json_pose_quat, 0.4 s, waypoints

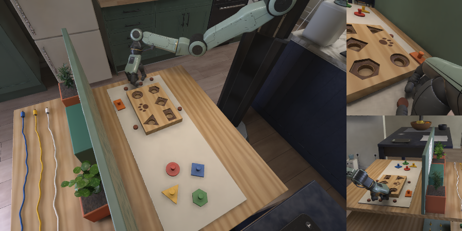R 491 -489 22, -3 27 -96, 99 12 0, 17, tips 22 31 129, 23 81 131, 8 52 89, -14 49 80. Base. Camera 1073 103 748, -54 -32 -78, -57 82 6
{"arm": {"position": [0.491, -0.489, 0.022], "rotation": [0.102, -0.656, -0.743, -0.089], "gripper": 0.017, "thumb": [0.022, 0.031, 0.129], "index": [0.023, 0.081, 0.131], "middle": [0.008, 0.052, 0.089], "ring": [-0.014, 0.049, 0.080]}, "base": [0.000, 0.000, 0.000]}

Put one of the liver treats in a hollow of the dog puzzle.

{"arm": {"position": [0.491, -0.489, 0.013], "rotation": [0.101, -0.656, -0.743, -0.089], "gripper": 0.010, "thumb": [0.022, 0.034, 0.129], "index": [0.024, 0.073, 0.131]}}
